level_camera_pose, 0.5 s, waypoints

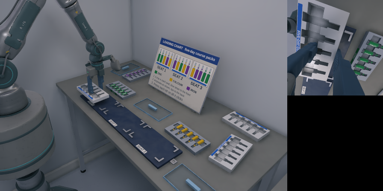R -257 656 1166, 0 100 1, 77 0 64, 48. Base. Camera 718, 0 52 86, 100 1 0
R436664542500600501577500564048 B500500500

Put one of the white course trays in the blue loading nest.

R436666541500600500578500562043
